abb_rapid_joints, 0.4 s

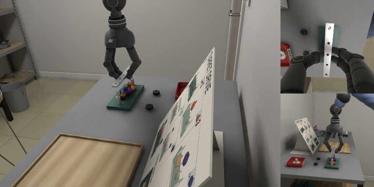R joints 124 16 -117 102 -67 28 15, 736 12 925, 0 -1 -100, -94 35 -1, 17, tips 0 -19 176, 15 21 178, -15 21 177. Torso joints 504. Base. Camera 795 -805 1282, -1 88 -48, 100 -4 -8
MoveAbsJ [124.4,15.9,-117.1,102.3,-67.0,28.1,14.6], vmax, fine, tool0;
g_MoveTo 17.1;
Set_thumb [0.0,-19.0,175.8];
Set_index [15.2,20.6,177.6];
Set_middle [-15.2,20.6,177.4];
Set_torso [503.5];
Set_base [0.0,0.0,0.0];

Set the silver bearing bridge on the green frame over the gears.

MoveAbsJ [124.0,15.9,-117.2,102.3,-66.8,27.9,14.5], vmax, fine, tool0;
g_MoveTo 2.6;
Set_thumb [0.0,-8.4,171.6];
Set_index [15.2,13.3,175.3];
Set_middle [-15.2,12.7,174.6];
